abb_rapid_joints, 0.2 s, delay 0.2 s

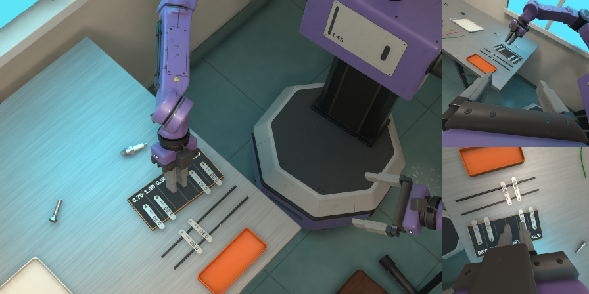R joints 115 33 60 77 99 66 121, 655 -154 96, 30 28 -91, 93 -28 22, 19. L joints 140 80 49 110 137 65 -73, 487 218 225, 23 -88 -42, -94 -31 13, 94. Torso joints 621. Camera 1159 240 1654, -37 -21 -90, -59 81 5
T_ROB_R: MoveAbsJ [114.7,33.4,60.2,76.7,99.1,66.5,120.9], vmax, fine, tool0;
T_ROB_R: g_MoveTo 19.1;
T_ROB_L: MoveAbsJ [139.9,80.2,48.8,110.1,137.0,65.1,-73.1], vmax, fine, tool0;
T_ROB_L: g_MoveTo 94.0;
Set_torso [620.7];

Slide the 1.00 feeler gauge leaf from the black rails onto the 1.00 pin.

T_ROB_R: MoveAbsJ [126.7,33.1,53.8,90.3,86.7,67.3,135.8], vmax, fine, tool0;
T_ROB_L: MoveAbsJ [139.9,80.1,48.8,110.1,137.0,65.0,-73.1], vmax, fine, tool0;
